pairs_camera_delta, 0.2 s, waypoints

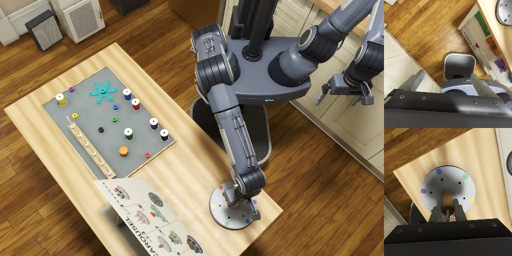R 154 247 1116, -5 45 89, -92 32 -21, 25. L 472 -87 1068, -5 45 89, -100 -1 -5, 110. Base. Camera 1185, 5 -45 -89

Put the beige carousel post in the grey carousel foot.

R: position x=+0 y=+2 z=+3 rotation rx=-1.2 ry=+12.4 rz=+24.6 grip=-25 | L: position x=+0 y=+0 z=+0 | base forward=+0 left=+0 turn_left=+0.0
